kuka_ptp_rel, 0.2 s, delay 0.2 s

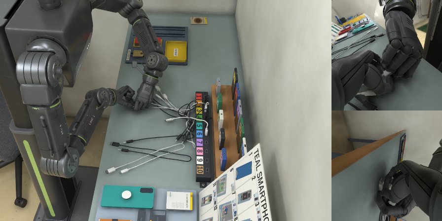R joints 3 18 -79 114 -25 -46 -24, 251 123 11, 74 12 -67, -16 99 0, 0, tips 14 33 90, 17 42 90, 5 37 56, -8 35 49, -18 34 45. L joints 34 54 -78 112 90 -53 -41, 255 117 -2, -39 0 -92, -1 100 0, 11, tips 14 -23 90, 15 -56 91, 5 -36 63, -9 -34 55, -18 -33 50. Torso joints 794. Base. Camera 492 -991 1109, -7 70 -71, 99 11 0

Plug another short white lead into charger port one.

L: PTP_REL {A1 -0.06, A2 0.07, A3 0.01, A4 -0.06, A5 0.07, A6 0.03, A7 -0.18}
L: GRIP(2.0)
L: SET_thumb({thumb_x 0.5, thumb_y -1.8, thumb_z -1.9})
L: SET_index({index_x 1.5, index_y 3.6, index_z -1.8})
L: SET_middle({middle_x 0.3, middle_y 0.2, middle_z -1.5})
L: SET_ring({ring_x -0.5, ring_y 0.1, ring_z -2.3})
L: SET_little({little_x 0.7, little_y 0.3, little_z -1.3})
